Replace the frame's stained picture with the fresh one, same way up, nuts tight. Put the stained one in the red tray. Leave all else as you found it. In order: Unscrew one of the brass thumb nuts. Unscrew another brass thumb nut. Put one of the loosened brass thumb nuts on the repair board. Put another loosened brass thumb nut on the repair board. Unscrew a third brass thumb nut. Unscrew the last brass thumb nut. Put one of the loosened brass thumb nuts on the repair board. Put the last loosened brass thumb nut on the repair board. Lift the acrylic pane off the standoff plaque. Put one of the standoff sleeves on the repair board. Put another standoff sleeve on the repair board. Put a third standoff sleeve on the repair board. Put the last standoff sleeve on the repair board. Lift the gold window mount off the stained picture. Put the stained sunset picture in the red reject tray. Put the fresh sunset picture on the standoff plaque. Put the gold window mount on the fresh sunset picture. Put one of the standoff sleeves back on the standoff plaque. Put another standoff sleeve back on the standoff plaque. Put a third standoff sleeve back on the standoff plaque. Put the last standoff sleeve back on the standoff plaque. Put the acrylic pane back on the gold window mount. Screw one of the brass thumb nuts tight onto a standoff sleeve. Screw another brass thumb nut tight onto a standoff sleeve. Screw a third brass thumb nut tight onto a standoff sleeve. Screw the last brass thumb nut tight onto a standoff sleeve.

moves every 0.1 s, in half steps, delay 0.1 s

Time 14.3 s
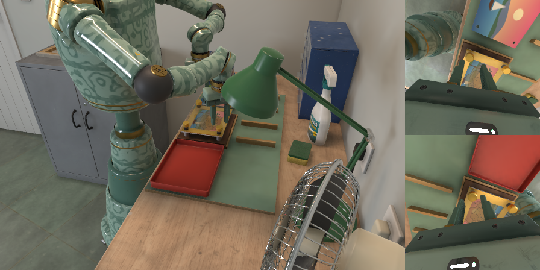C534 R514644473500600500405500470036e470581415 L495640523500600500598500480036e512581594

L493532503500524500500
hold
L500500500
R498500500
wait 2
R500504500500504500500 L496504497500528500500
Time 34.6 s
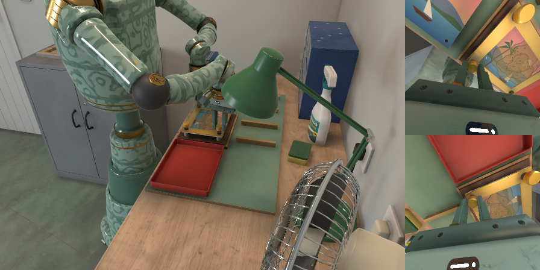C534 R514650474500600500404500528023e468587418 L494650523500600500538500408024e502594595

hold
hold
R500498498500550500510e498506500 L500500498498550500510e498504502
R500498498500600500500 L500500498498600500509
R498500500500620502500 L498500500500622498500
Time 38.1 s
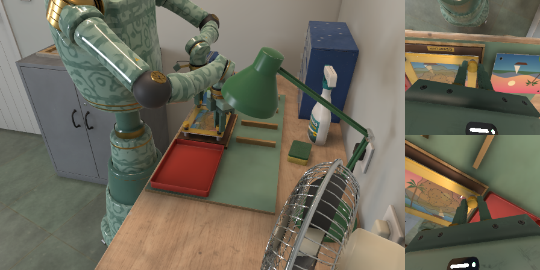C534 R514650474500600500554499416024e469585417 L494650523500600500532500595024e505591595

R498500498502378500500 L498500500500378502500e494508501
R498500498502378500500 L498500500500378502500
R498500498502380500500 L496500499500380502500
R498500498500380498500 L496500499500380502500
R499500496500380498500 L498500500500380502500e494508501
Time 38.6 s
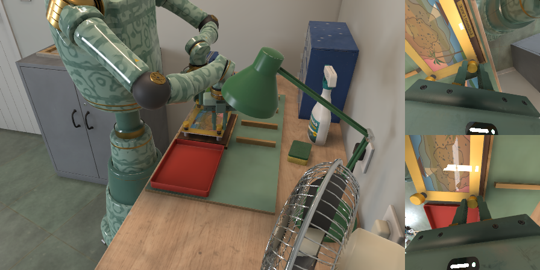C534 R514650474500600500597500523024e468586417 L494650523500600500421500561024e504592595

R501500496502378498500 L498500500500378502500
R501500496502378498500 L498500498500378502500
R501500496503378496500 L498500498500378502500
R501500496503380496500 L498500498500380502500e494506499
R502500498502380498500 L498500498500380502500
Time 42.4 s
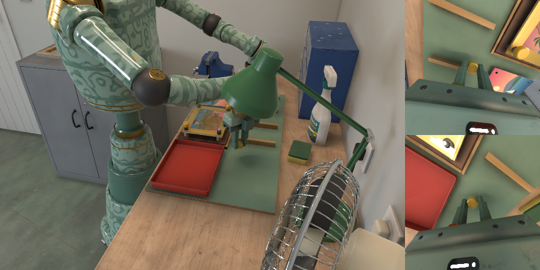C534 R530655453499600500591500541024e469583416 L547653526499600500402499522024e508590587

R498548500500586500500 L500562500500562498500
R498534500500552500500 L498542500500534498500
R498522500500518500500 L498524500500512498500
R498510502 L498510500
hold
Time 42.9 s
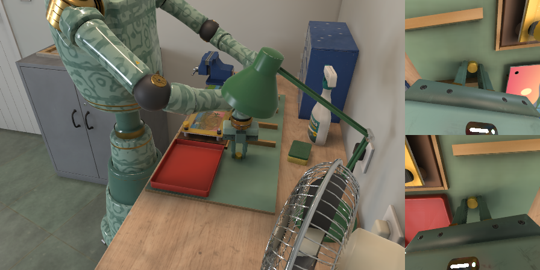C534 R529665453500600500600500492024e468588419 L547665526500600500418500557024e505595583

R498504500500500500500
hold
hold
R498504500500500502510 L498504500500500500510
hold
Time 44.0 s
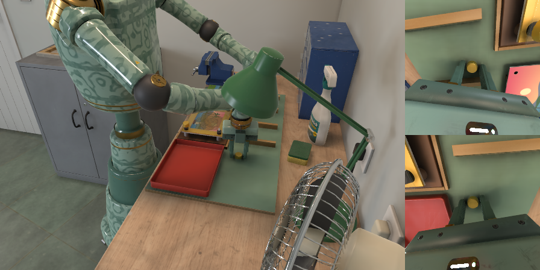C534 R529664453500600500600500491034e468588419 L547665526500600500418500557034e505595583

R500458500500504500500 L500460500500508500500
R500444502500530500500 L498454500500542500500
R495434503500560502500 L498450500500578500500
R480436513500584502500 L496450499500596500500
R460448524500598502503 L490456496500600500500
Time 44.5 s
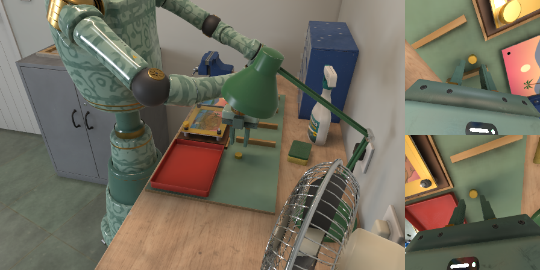C534 R529650454500600500592500462034e469582415 L547653526500600500445500584034e508591586

R437470538500602502500 L481464493500602500500
R421488548500602502500 L471474489500602498500
R414498553499602504500 L464484486500602498500
R412500554499604504500e489508494 L456492483500602500503
R412500552500602502500 L453496480500602500500
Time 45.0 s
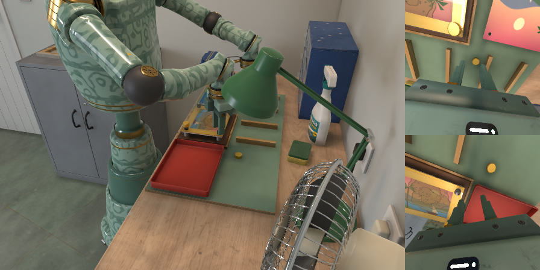C534 R510645465501600500524500403037e466579409 L540646523500600500536500593034e509588589

R414500553500602502500 L451498478500602500500
R414500553499600504500 L449500477500602500500
R418500551499596504500 L449500479500600500500
R435500540500578502500 L454500482500590500500
R455500529500554502500e502512512 L464500484500574500500
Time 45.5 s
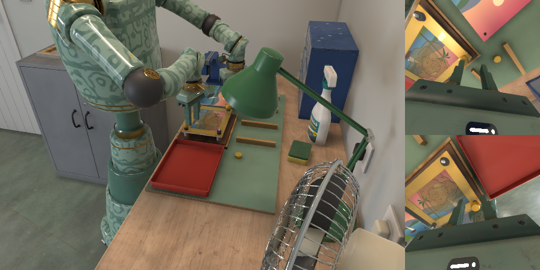C534 R487645480501600500434500425037e466581410 L526646517500600500598500519037e507591587

R475500516500528502500 L479500490500544500500
R491500505500510500500 L492500497500516500500
hold
hold
hold
hold
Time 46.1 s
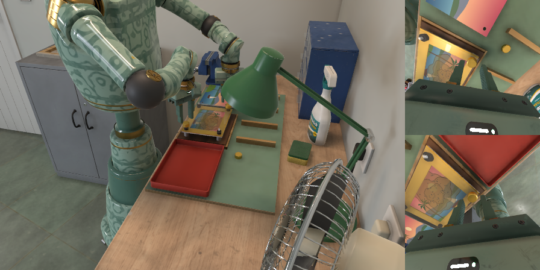C534 R484645481500600500425500434037e466582411 L524646516500600500600500499037e507591586

R500506500500506500500 L498508500500526500500
R500514498500512500500 L498516500500548500500
R500516498500510500500 L500518500500540500500e488518496
R500516500 L500518500500518498500e488516496
R500514500 L500516500
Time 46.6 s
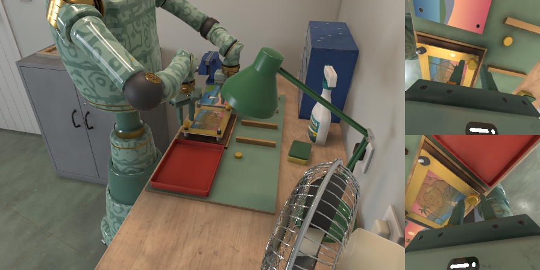C534 R484648481500600500421500439037e465584411 L523649516500600500597500474037e506593586

R500510500500492500476 L500512500500492500477
R498504500500452500500 L500506500500450500500
R498502502502406500500 L500500500500406500500
R498502502502384500500 L500500500500384500500
R498500500502380498500 L500500500500380500500
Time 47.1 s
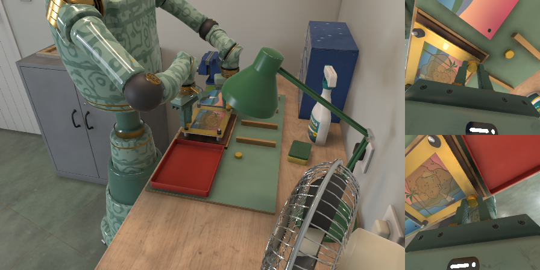C534 R484650481500600500466500406023e465584412 L523651516500600500596500529023e505594586

R498500500502378498500 L500500502500378502500e496506501
R496500499502378498500 L500500502500380502500
R496500499502378500500 L498500502500380502500
R496500497502380500500 L498500502500380502500
R496500497502380500500 L498500500500378502500
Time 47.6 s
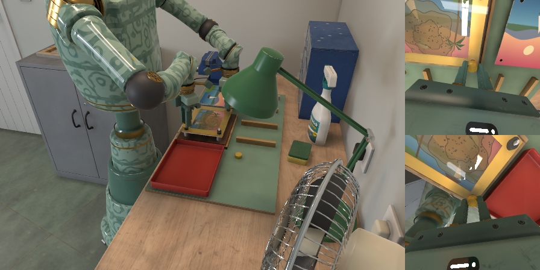C534 R484650481500600500562500422023e466583412 L523651516500600500526500597023e504595586

R496500497502380500500 L498500500500380502500e496506499
R496500497502380500500 L498500500500380502500
R499500496500380500500 L498500500500380502500
R499500496500378500500e498502500 L498500500500380502500
R499500496500378498500 L498500500500380502500
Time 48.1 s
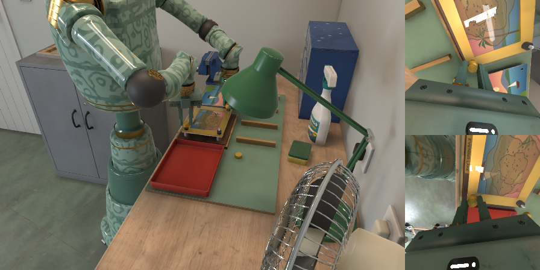C534 R484650481500600500598500521023e466582412 L523651516500600500425500566023e504595586

R499500496502380498500 L498500500500380502500
R501500496502380498500 L498500498500380502500e496504497
R501500496502380498500 L498500498500380502500
R501500496502380498500 L498500498500380502500
R503500496502378498500 L498500498499380504500
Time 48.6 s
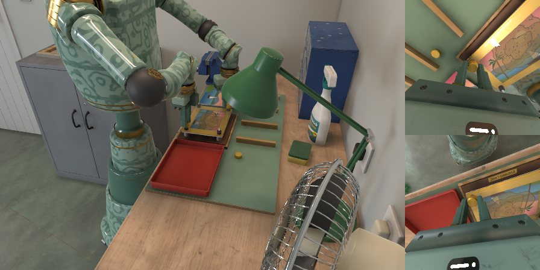C534 R484650481499600500524500597023e467582412 L523651516501600500408501462023e504595585

R502500498502380498500 L500500498497380504500e498504500
R502500498502380498500 L500500498498380502500
R502500498504380499500 L500500498498378502500
R502500498504380499500 L500500498498378502500
R502500500504380499500 L500500498498380502500e496506499
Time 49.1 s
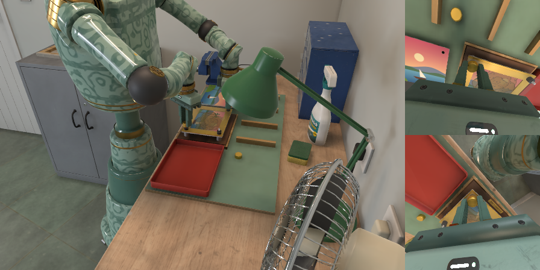C534 R484650481500600500417500556023e468580412 L523651516500600501505501400023e504595585

R502500500502378498500 L500500498498380502500
R502500500502386498500 L502500498498388502500
R502500500502430500500 L502500498498430502500
R500500500502474500500 L502500498498472500500
hold
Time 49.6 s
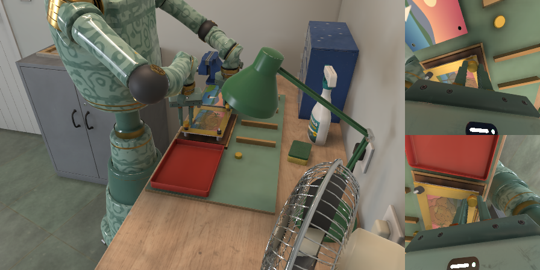C534 R484650481500600500401500483023e468579412 L523651516500600500573500431023e504596585

R500500500500500500500
hold
R500500500500508500510 L502500498500510500510
R500500500500550500500 L500500498500550500500
R500500500498594500500 L500500498498596498500
R500500500498616502500e494508501 L500498500498616498500e496504501
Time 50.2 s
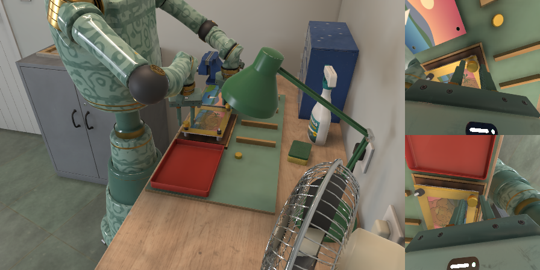C534 R484650481500600500400500508033e468580412 L523651515500600500554501416033e504596585

R500500500498622502500 L500498502500622498500
R498500500498620500500 L498500500500620498500
R498500500498620500500 L498500500500620500500
R498500500498620500500 L500498500500620500500
R498498500498620502500 L500498500500622498500
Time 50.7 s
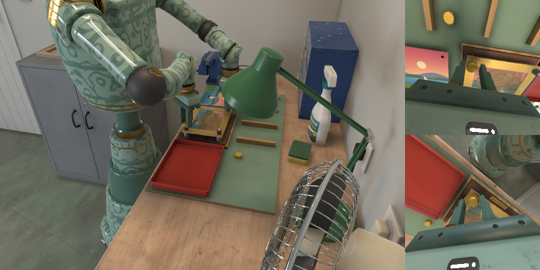C534 R484650481500600500463500593033e467581412 L523651515500600500448500415033e504595585

R498498500498620502500e494508499 L498500502500620498500e498504500
R500500500498622500500 L498500502500620498500
R500500500498620500500 L498500500500620498500
R498500500498620502500 L500498500500622498500
R498500500498620502500 L500500502500622500500
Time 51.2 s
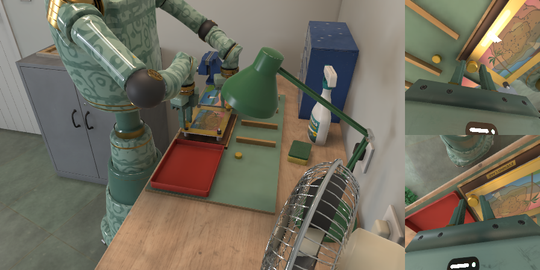C534 R484650481500600500559500581033e466582411 L523651515500600500400500499033e504595585

R498500502498622500500 L500500502500622500500
R500498502498620500500e496508501 L500500502500620498500e498504500
R500498502500622502500 L500500502500620498500
R500500500500622502500 L498500500500620498500
R500500500498622502500 L500498500500622498500
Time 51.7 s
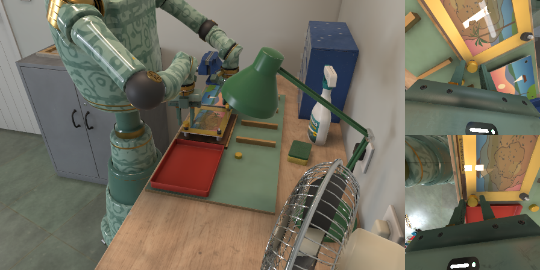C534 R484650481500600500596500472033e466583411 L523651516500600500465500594033e504595586

R500500500498620502500 L500498500500622500500
R500498502498620500500e496506501 L500498500500622500500
R500498502498622500500 L500500500498620500500
R500500502498622502500 L500500500498620498500e496504501
R500500500498620502500 L502500500500620498500
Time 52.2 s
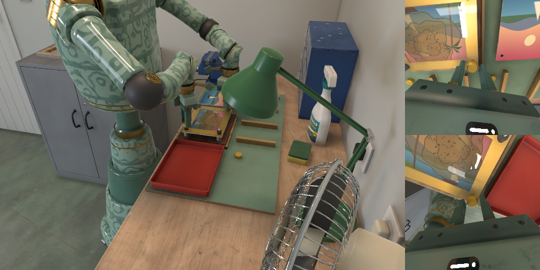C534 R484650481500600500527500404033e465584412 L523651516500600500561500579033e505594586

R500500500498604500480 L500498500500606498480
R498500500500520500500 L500498500500522500500
R498500500502432500500 L500498502500432500500
R496500499502388500500 L500500502500388502500e498506500
R496500499502378498500 L500500502500378502500
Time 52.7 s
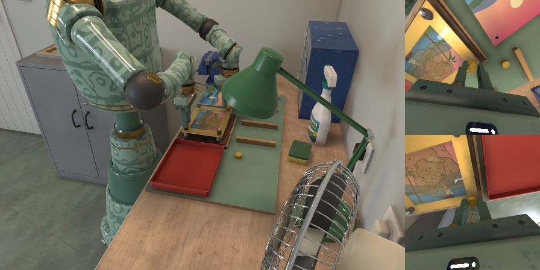C534 R485650481500600500497500400024e466583412 L523651516500600500582500557024e505595586

R496500499502378500500 L500500502500378502500
R496498499502378500500 L498498502500378500500
R496498497502376500500e496500497 L498498500500378502500e496502499
R496498497502378500500 L498498500500380502500
R496500497502378500500 L498500500500380500500
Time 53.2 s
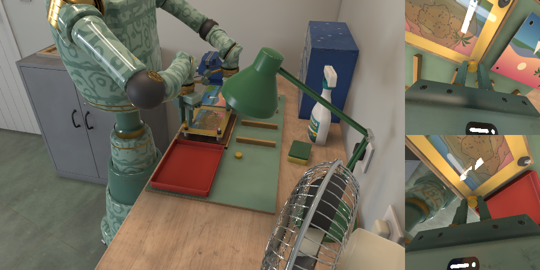C534 R484650481501600500589499454024e466583412 L523651516500600500483500599024e504595586

R497500495502378500500 L498500500500380500500
R499500496500376500500 L498500498500380502500
R499500496500378500500 L498500498500380502500e496506497
R499498496500376498500 L498498498500378502500
R501498496502378498500 L498498498500380502500
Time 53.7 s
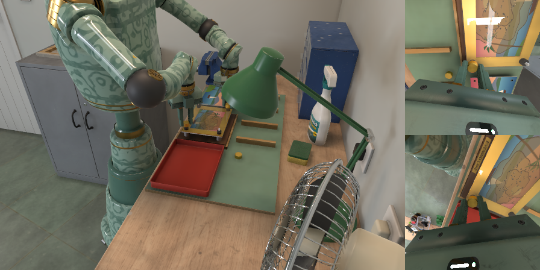C534 R484650481500600500587500550024e466582412 L523651516501600500408501539024e504595586

R501500496502378498500 L498500498500380502500
R501500496502378498500 L498500498499378504500
R503500496502378498500 L500500498497380504500e496504497
R503498496502378498500 L500498498498380502500
R502498498504376499500e496502497 L500498498498378502500
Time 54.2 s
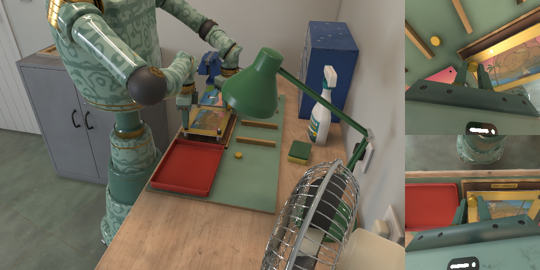C534 R484650481499600499493501600024e468581412 L523651516500600500425501434024e504595585

R502498498504378499500 L500498498498380502500
R502500498504376499500 L500498498498380502500
R502500500502376498500 L500498498498378502500e496504499
R502500500502378500500 L500498498498378502500
R502498500502386500500 L502498498498388500500
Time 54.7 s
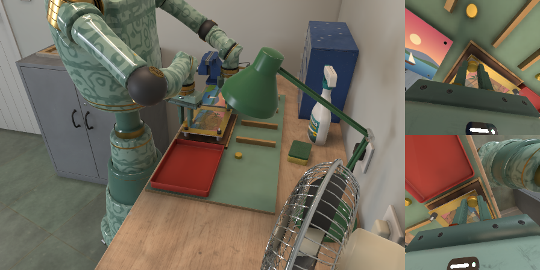C534 R484650481500600500407500537024e468580412 L523651516500600501526501404024e504595585

R500500502502428500500 L502500498498430500500
hold
R500500500502496500500 L500500498500496500500
hold
hold
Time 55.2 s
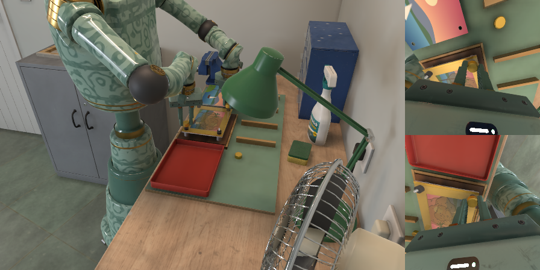C534 R484650481500600500401500483024e468580412 L523651516500600500572500431024e504595585

R500500500500550500510 L500500498500550500510
R500500500498600500508 L500500498500600500508
R500500500498620500500 L500500500500620498500e498504500
R500498500498620500500 L498498502498620498500
R498498500498622502500e494508499 L498498500500622500500
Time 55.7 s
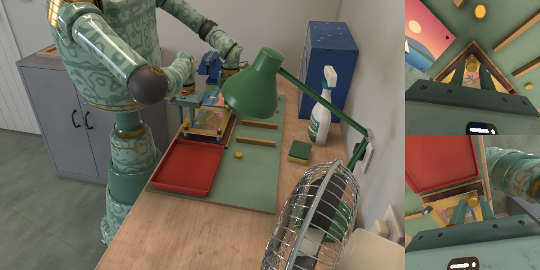C534 R485650481500600500408500539032e468580412 L523651515500600500523500403032e504596585

R498498500498622502500 L500498500500622498500
R498500498498622500500 L500500500500622498500
R500500500498620500500 L498500502500620500500
R498500502498620502500 L498500502500620500500
R498500502498620502500e496508499 L498500502500620498500e498504500
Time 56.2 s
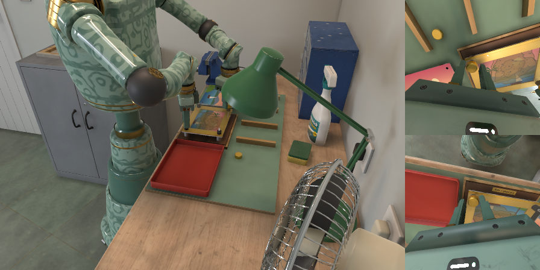C534 R484649481500600500496500600032e467581412 L523651515500600500422500437032e504595585

R498500500498620500500 L500500500500620498500
R498498500498620500500 L498500500500620498500
R500498500498620500500 L500498500500620498500
R500500502498620502500 L500498502500622498500
R498500502498620502500e496508501 L500500502500620500500e498502502
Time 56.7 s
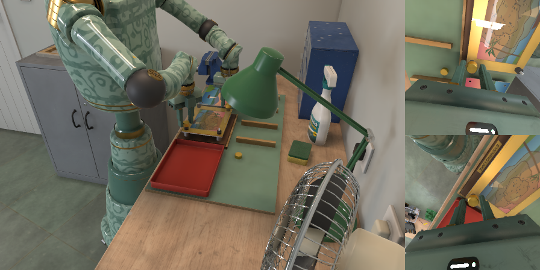C534 R484649481500600500593500537032e466582412 L523651515500600500415500552032e505595586

R498500500498620500500 L500500502500620500500
R498500500498620500500 L498500500500620498500
R500500502500622500500 L500498500500622498500
R502498502500622502500 L500498500500622498500
R502498500498622502500 L502498502500622500500e498502502
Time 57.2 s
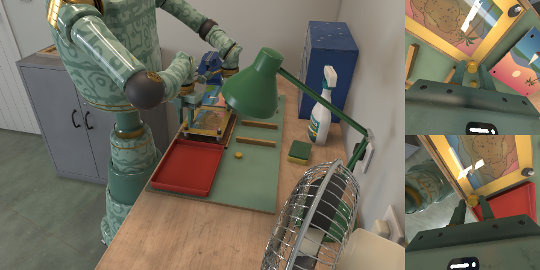C534 R484650481500600500574500433032e466583412 L523651516500600500510500599032e505594586

R500500500498620502500 L500500500500620500500
R498500502498620500500e494508499 L500500500498620500500
R500498500498622500500 L500500500498620498500
R500498500500604500481 L500498500500604498481
R500500500500520500500 L500498500500522500500
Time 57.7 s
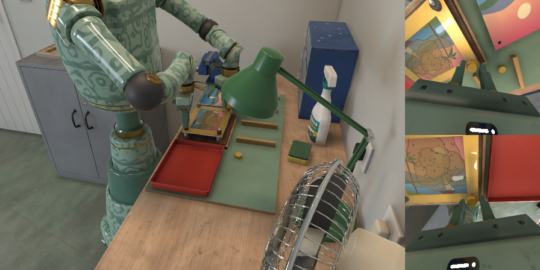C534 R484649481500600500473500404032e465584412 L523651516500600500593500536029e505595586

R498500500500432500500 L500498500500434500500
R498500500502388500500 L500498500500388500500
R498500500502380500500 L500498500500378502500e496504499
R498500500502378498500 L500498500500378502500
R496500499502378498500 L498498500500380502500
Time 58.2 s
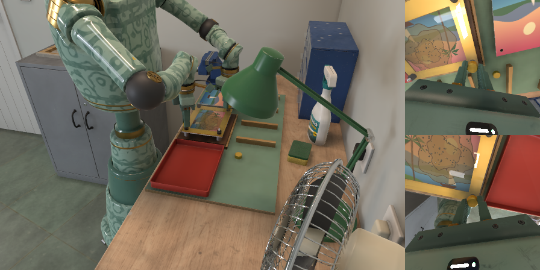C534 R484649481500600500541500409024e466583412 L523651516500600500549500587023e504595586

R496500497502380500500 L498498500500380502500
R496500497502380500500e498502498 L498498500500378502500
R498500498502380500500 L498498500500378502500
R498500498502380500500 L498498500500380500500e496506501
R498500498500378500500 L498498500500378500500
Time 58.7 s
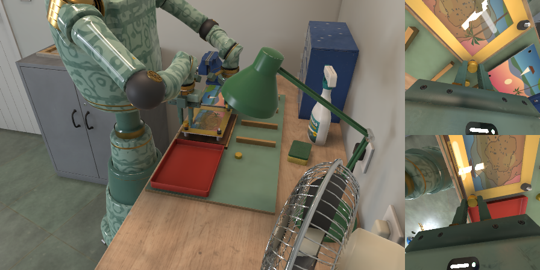C534 R484649481500600500600500497023e466583411 L523651516500600500443500582023e505595586

R498500498500378498500 L498498500500378502500
R498500498502378498500 L498498500500380502500
R498500498502378498500 L498498500500380502500e496502499
R498500498500380498500 L498498498500378502500
R498500498500380498500 L498498498500378502500
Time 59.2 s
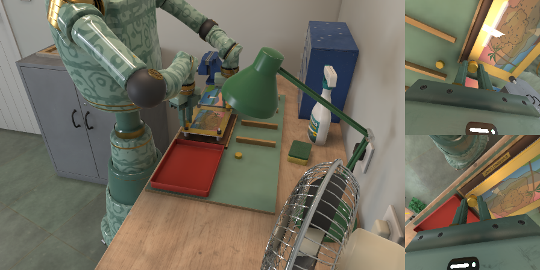C534 R484649481500600500556500583023e467581411 L523651516500600500400500496023e504595586

R500500498502380498500 L498498498500380502500
R500500498502380500500 L498498498500380502500
R500500498502380498500e498502498 L500498498500380502500e498504500
R500500498502378498500 L500498498498380502500
R500500498502378498500 L500498498498378502500
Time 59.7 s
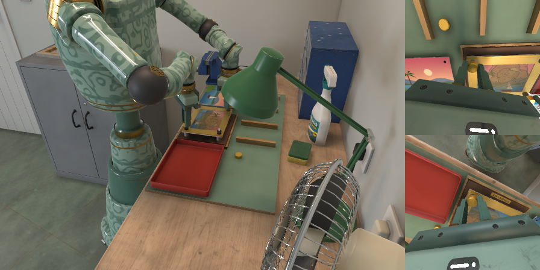C534 R484649481500600500450500587023e467580412 L523651516501600501460501408023e504595585

R500500498502380500500 L500500498498378502500
R500500498502380500500 L500500498498378502500
R500500498502386500500 L500500500498386502500e496506501
R500500498502428500500 L500500498498430500500
R500500498500474500500 L500500498498474500500
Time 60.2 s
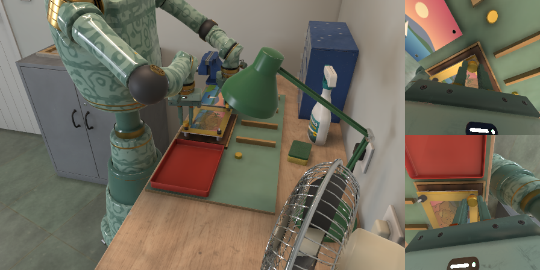C534 R484649481500600500401500488023e468580412 L523651516500600500569500428023e504596585

hold
hold
R500500498500550500510 L500500498500550498510
R500500498498600500509 L500500498500600498509
R500500498498620502500e494508499 L500500498498622498500
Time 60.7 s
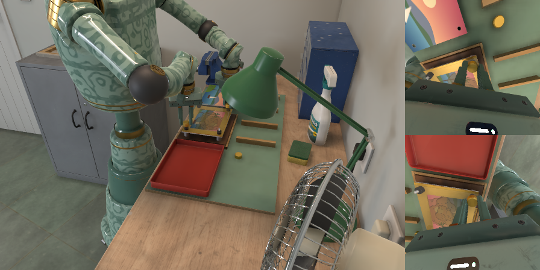C534 R484649481500600500400500507033e468580412 L523651515500600501554500416033e504595585

R500498500498620502500 L498498500498622500500
R498500502498620500500 L498498502500620500500
R498500502498620500500 L498500502500620498500e498502500
R498500500500622502500 L498500500500620498500
R498498498498622502500 L498500500500622498500
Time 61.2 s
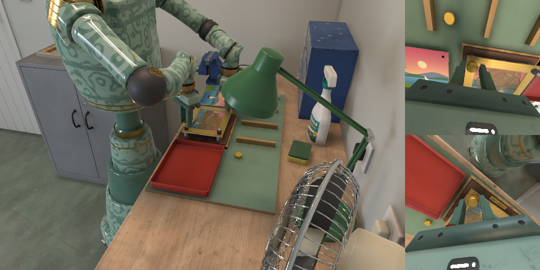C534 R484649481500600500452500588032e467581412 L523650515500600500458500409032e504595585

R498498500498620500500 L500498500500622498500
R500500502498620500500e496508501 L500500502500620498500
R498500500498620502500 L498500502500620500500e498504500
R498500500498620502500 L498500502500620500500
R500500500498620502500 L500498500500620498500
